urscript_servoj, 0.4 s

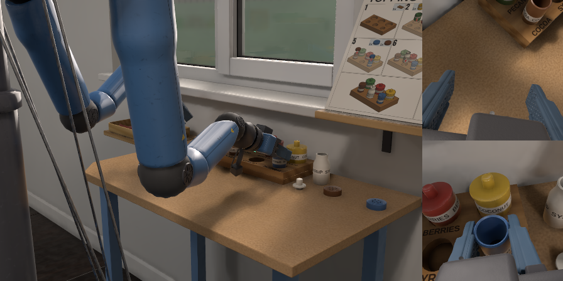R joints -23 3 95 -30 -43 34, 625 -67 72, 88 0 -47, 1 -100 0, 37. L joints 23 19 97 38 -103 -64, 580 279 122, 36 -50 -79, -82 -58 0, 88. Torso joints 620. Base. Camera -406 -889 447, 66 70 -25, 73 -69 -1
servoj([-0.4021, 0.0601, 1.6663, -0.5274, -0.7493, 0.5942]) # right
rq_move(154) # right
servoj([0.3945, 0.3315, 1.6894, 0.6625, -1.7900, -1.1241]) # left
rq_move(15) # left
set_torso([0.620])
set_base([0.000, 0.000, 0.0000])

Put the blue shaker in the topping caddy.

servoj([-0.4021, 0.0602, 1.6654, -0.5270, -0.7487, 0.5947]) # right
rq_move(114) # right
set_base([0.000, 0.000, -0.0001])
